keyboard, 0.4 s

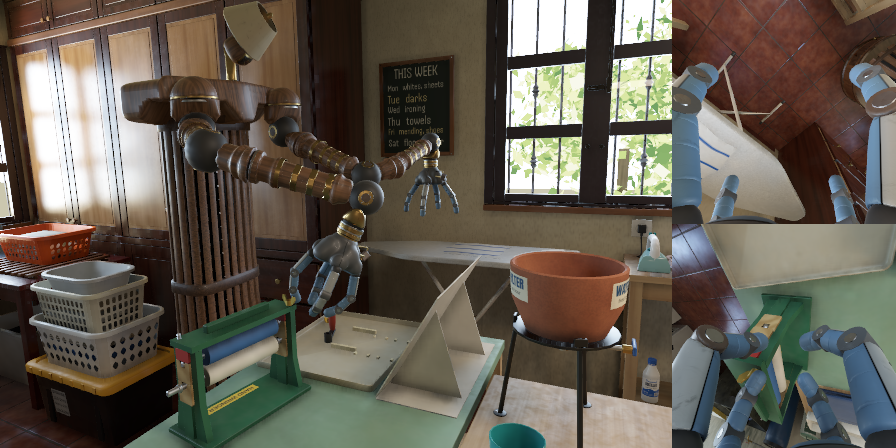R -66 378 1115, -47 88 -4, 9 0 -100, 60, tips 0 -40 179, 39 0 179, 0 40 179, -41 -6 179. L 397 298 2075, 0 100 0, -47 0 -88, 195, tips 0 110 179, 110 0 179, 0 -110 179, -110 0 179. Base. Camera 596, -1 17 99, 100 4 0

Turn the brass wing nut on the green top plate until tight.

R> a33 f1 s8 x1 ring 1 2 -1
